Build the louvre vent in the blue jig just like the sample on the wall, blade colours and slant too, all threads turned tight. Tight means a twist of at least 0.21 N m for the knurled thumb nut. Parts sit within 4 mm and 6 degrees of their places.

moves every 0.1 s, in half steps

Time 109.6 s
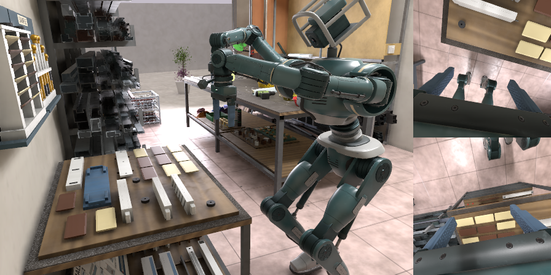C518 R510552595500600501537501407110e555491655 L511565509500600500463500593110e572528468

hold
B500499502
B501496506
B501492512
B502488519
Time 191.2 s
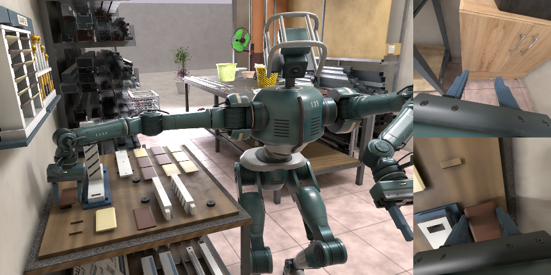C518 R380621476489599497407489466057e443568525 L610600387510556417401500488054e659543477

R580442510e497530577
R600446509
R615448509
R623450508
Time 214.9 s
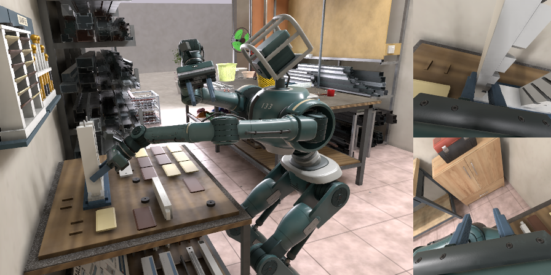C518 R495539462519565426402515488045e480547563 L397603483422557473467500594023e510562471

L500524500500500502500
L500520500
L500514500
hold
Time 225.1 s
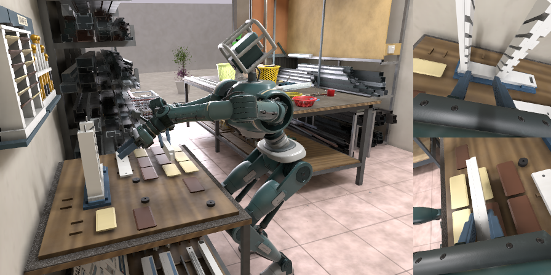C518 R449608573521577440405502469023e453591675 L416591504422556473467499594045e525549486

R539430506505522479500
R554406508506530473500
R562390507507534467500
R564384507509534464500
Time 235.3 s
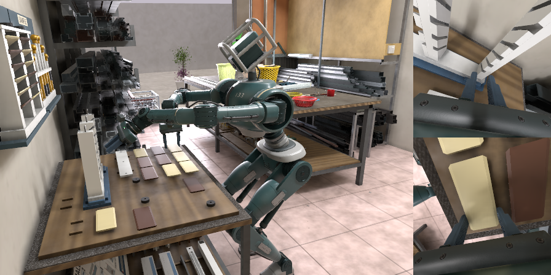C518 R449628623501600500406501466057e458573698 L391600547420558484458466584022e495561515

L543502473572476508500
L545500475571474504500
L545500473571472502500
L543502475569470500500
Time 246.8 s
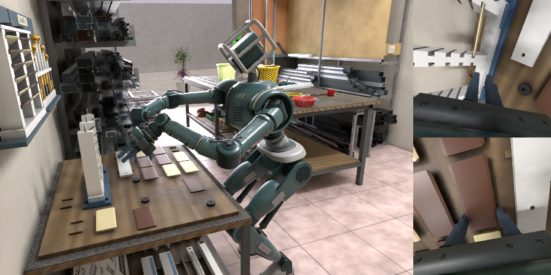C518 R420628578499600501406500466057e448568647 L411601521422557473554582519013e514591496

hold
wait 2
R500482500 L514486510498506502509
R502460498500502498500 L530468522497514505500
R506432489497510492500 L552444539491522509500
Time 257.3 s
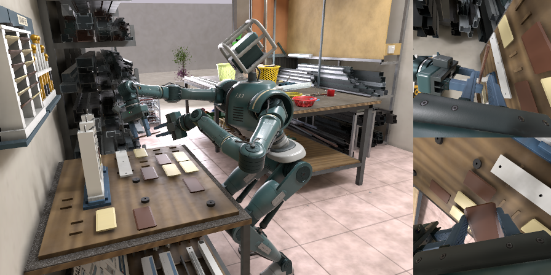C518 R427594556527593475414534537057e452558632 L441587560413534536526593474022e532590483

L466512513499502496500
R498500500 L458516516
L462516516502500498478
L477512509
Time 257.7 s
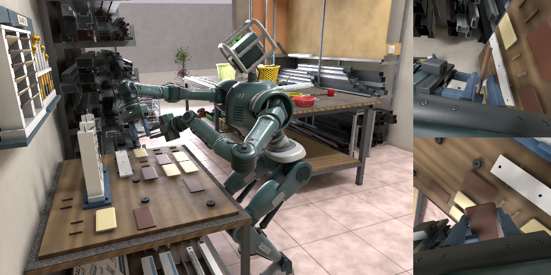C518 R427594556527593475414534537057e452558632 L433590564414536537528593474015e526591487

hold
L500500500
hold
hold
R500500500500500500517
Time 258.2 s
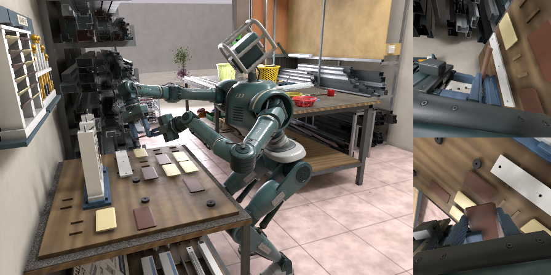C518 R427594556527593475413534536057e452558632 L432590564414536537527593474004e525592488

hold
hold
hold
R500498500
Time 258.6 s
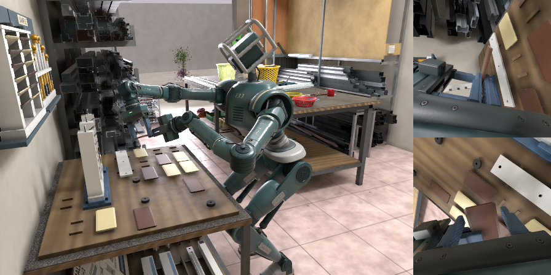C518 R427594556527593475413534536074e452558632 L432590564414536537528593474004e525592488

hold
hold
hold
R498496502 L497502496500498500500
R495478507 L491516483500492498500
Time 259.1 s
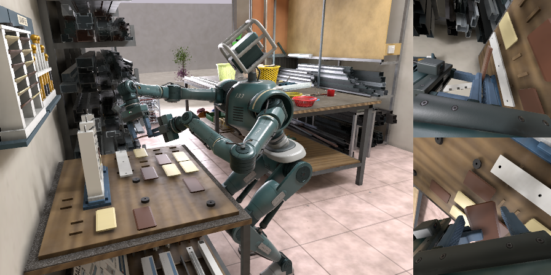C518 R427593556527593475413534536074e452558632 L432591563414536536528593475004e525592488

R492464511500496502500 L485536466501484496500
R507480519503480510500 L472560435505472491500
R528514526507462519500 L462574407506462487500e518528501
R549552531512446527500 L453572386506456487500e512520502
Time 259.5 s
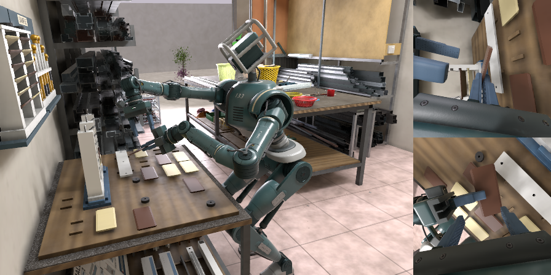C518 R430592561522596483405525521074e452555634 L425603548411541518539591485004e528597488

R563576531513436530500 L449558376506454487500e503510504
R567586529515432530500 L448530368506452485500e489498506
R563580527512436529500 L448502368506452485500e475484508
R549562519511450523500 L451472372506452487500e463470510
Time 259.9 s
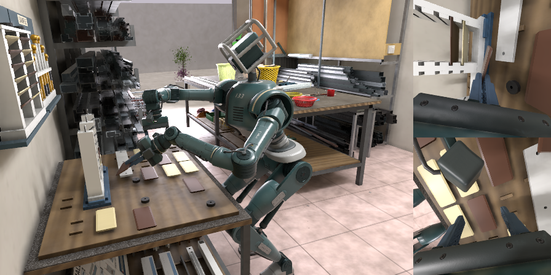C518 R443608567505600498403504476074e449560641 L415608521414550490550587504004e526597489

R532542513506466515500 L456454381506454487500
R515520506503484508500 L469450412504464489500
R505506503 L480460444503476493500
L490478473499488496500
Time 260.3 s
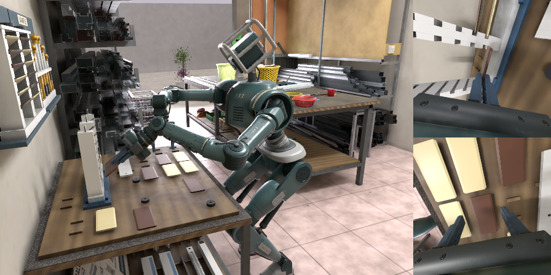C518 R446612568499600501406500466074e449562642 L409599504422556473553583519004e519590491

L497490490
hold
hold
R500520500 L492506499502500500500
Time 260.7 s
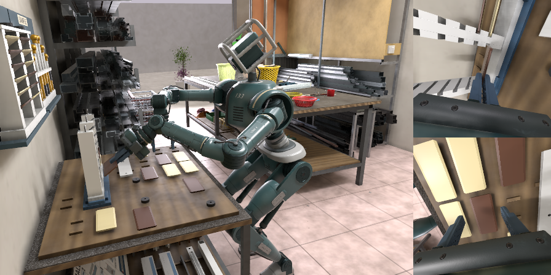C518 R446612568500600501406500466074e449562642 L409598504422556472553583519004e518589492

R500540500 L481512497502502498500
R498560500 L475518494502502498500
R498564500 L472520490
R500558500 L464526487
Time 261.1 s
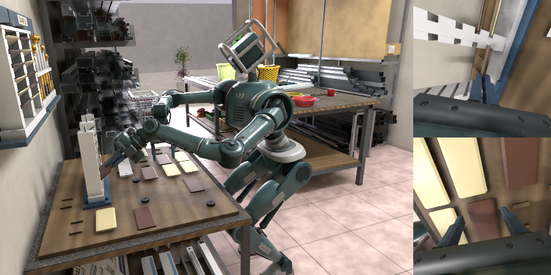C518 R446624568500600501406500466074e449567642 L403602502423558473554582519004e515590494

R500540500498500500471 L459530486
R500522500 L464528489
L475520492
L485512494
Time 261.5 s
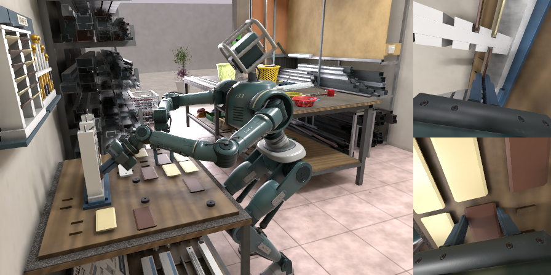C518 R446628568500600500406500466057e448570643 L396607500422557473554582519004e511591498

hold
hold
hold
R500478500 L502500500500500500510
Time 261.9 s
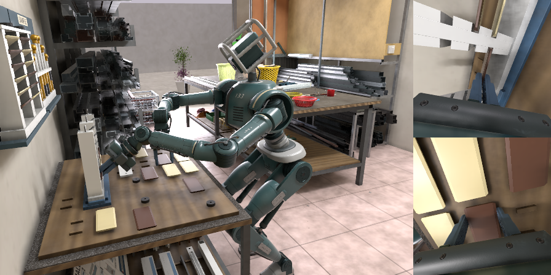C518 R446628568500600500406500466057e448570643 L396607500423557474554582519004e511591499

R497454496500502498500 L502500500500500500509
R489428483492512489500 L502498500
R479412467484526476500 L504496501
R466398450476540463500 L517486506
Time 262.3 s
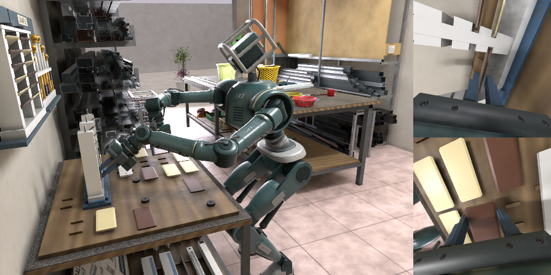C518 R443612563511599492403509478057e449565642 L397607500423557473554582519013e511591499

R459394441472548458500 L534474513500500500509
R456394436469552454500 L554456526498504500500e533488465
R457400440471548456500 L570442538494510503500
R465422453477538467500 L583430552490520503500
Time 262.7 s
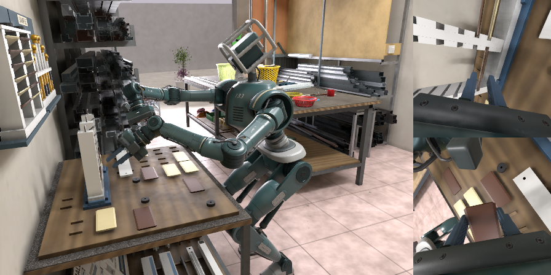C518 R434591550534587465408538507057e451561634 L409597506421556476554583514022e517589492

R477448469485524480500 L586428564486526504500
R488476486492512489500 L587426570484530504500
L586428574484530504500
L586430578485530506500e532470473
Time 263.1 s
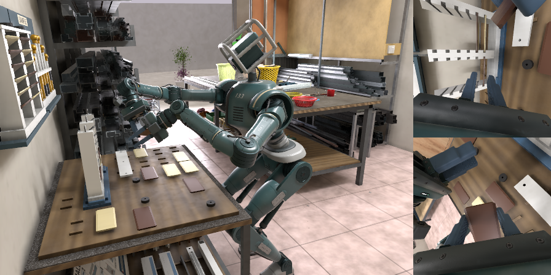C518 R432587548537583458412545512057e452560631 L427583521415551487552585494022e526585485

L585434584485532506500e525468478
L584444593484532504500e510472488
R500500500 L578458602482534505500e497478496
L555490609481536507500
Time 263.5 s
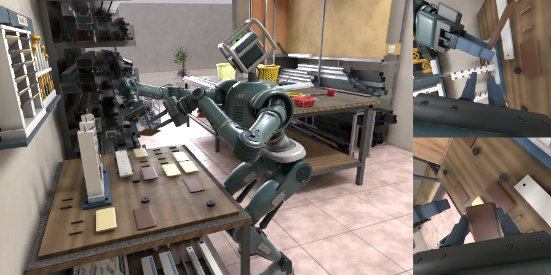C518 R432587548536583458412545512057e452560631 L444573540411546501544585473022e529580482

L530524609483536507500
L506540582486528504500
L493538550490518503500
L491524522
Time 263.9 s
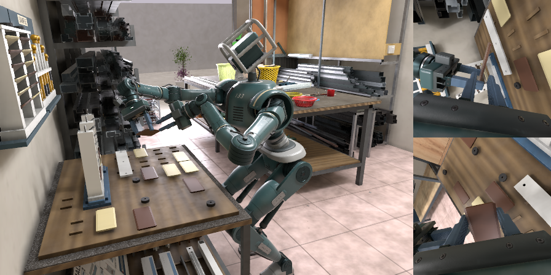C518 R432587548536583458412545512057e452560631 L445580555411544512536583458022e524583486

L495510507500504500500
hold
hold
L484508500500500498500
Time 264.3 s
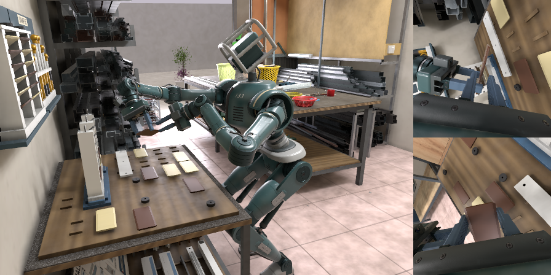C518 R432587548536583458412545512057e452560631 L444581555411544513536583458022e524584486

L466516503499500496500
L456522504e480506515
L460520506500500500478e484504513
L474512504
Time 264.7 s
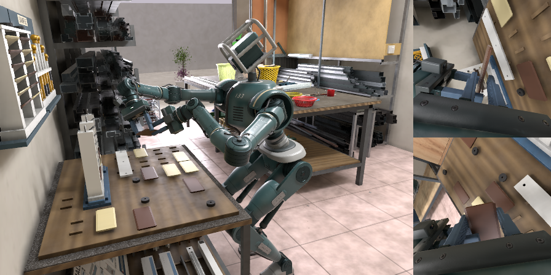C518 R432587548536583458412545512057e452560631 L436585556412546512537583458016e521585488

L490506501500500500500
hold
hold
hold
R500500500500500500517
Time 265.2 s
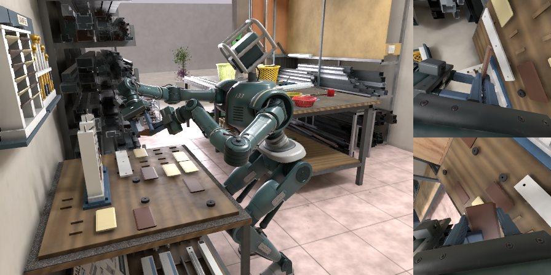C518 R432587548536583458412545512057e452560631 L435585556412546513537583458004e520586489

hold
R500498500
hold
hold
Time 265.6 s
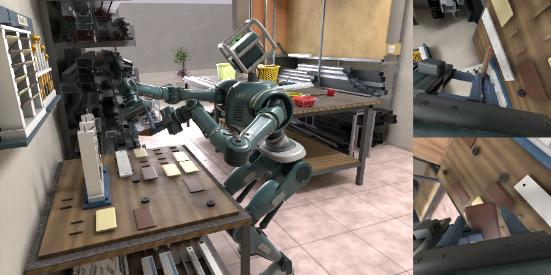C518 R432586548536583458412545512074e452560631 L435585556412546512537583458004e520586489

hold
R498496502
R492480511
R483462525500498502500 L498498500
R479444552508488513500 L487498494504492499500
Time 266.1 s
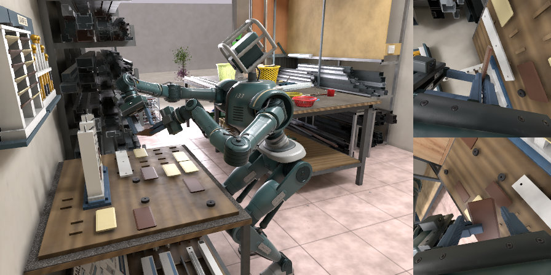C518 R430581551536584459411544512074e452557632 L435585556412546512537583458004e520586489

R482436582513476522500 L467498485508484497500
R498446611521466531500 L439496471516470496500
R515472629523462535500e485468601 L415494460521458495500
R535504626523462535500e487474619 L404494455523452495500
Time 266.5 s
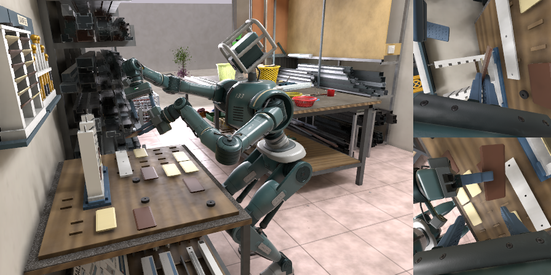C518 R430572574523595479403522494074e451548644 L421584549412548497548585478004e514586494

R549528614521466529500e495480620 L404492454523450493500
R561554598518470526500e502490611 L404494454525450494500
R571576585515474522500e506502596 L406494453523450495500
R576594564515478518500 L426498462519460495500
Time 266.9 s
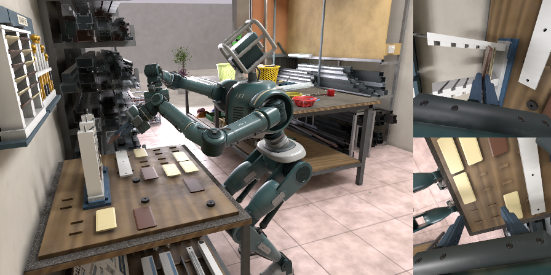C518 R443584594507600494403505475074e451546667 L402583540420555476554584511004e501583507

R577604541512482514500 L450494475512474498500
R574610509510488511500 L474498488506486499500
R567610486505492507500
R550590472503494504500
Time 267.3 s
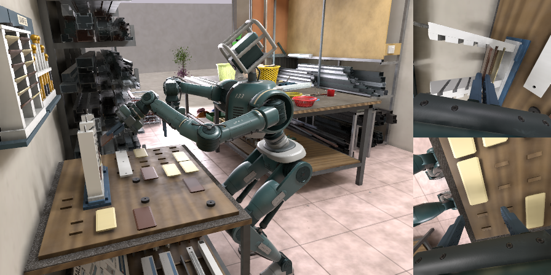C518 R458606595500600500406500467074e449553671 L397582537422557472553582519004e497581514

R532562473
R515532482
R505512491500500500500
R500502498
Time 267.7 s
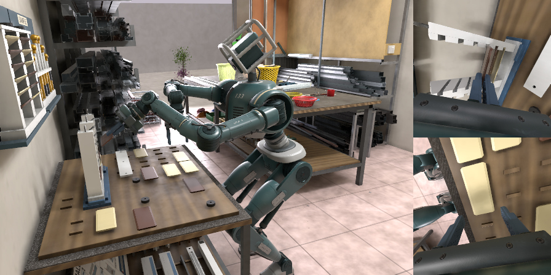C518 R461612592499600500406499466074e448557666 L397582537422556472553583519004e497581513

hold
L500500498
R500514500 L495502497
R500534498 L489506494502500500500
R498554498 L483510492
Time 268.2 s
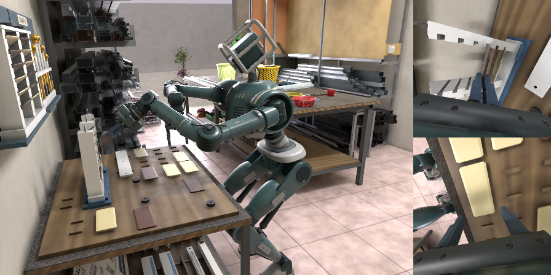C518 R460615592499600500406499466074e448558666 L396583537422557472553582519004e497581514

R498564498 L479514493
R500556500 L476518491500502500500
R500542500 L473520492
R500522500 L468524489
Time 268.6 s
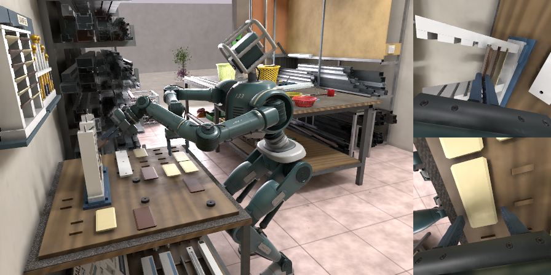C518 R460626592500600500406500466074e447564665 L391586535422557473554582520004e496581516

R500510500500500498471 L464526489500500500500e488486516
L468524489
L478516491
L489510496
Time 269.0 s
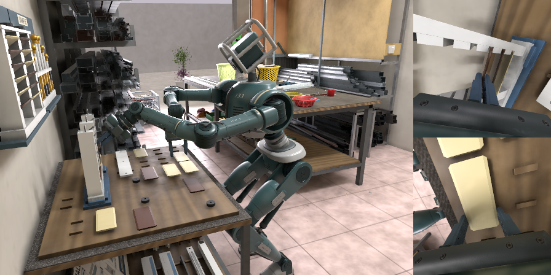C518 R460628592500600500406500466058e447565665 L385591533423557473554582520004e494579519

hold
hold
hold
hold
L500500500500500500510
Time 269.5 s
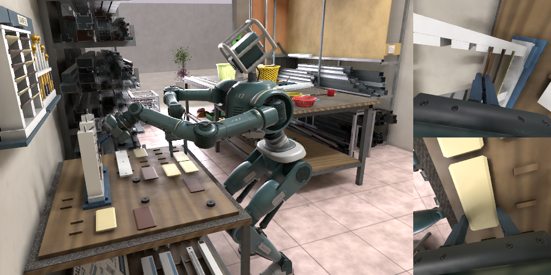C518 R460628592500600500406500466057e447565665 L384591532422557473554582520004e494580519

L500500500500500500509
hold
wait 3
L502498502
R500484500 L515488506
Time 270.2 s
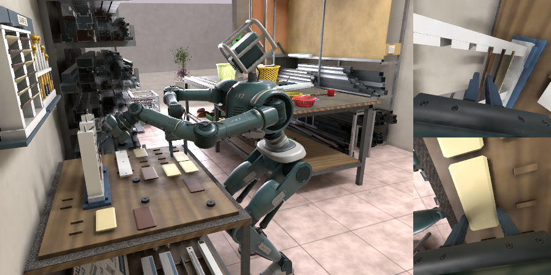C518 R460628592500600500406500466057e447565665 L384591533422557473554582520013e494580519

R498464498 L532476509500500500509
R477452479497510494500 L555464506496508503500
R449454455494520485500 L575460501492520503500
R425464430488528475500 L598478494489532506500
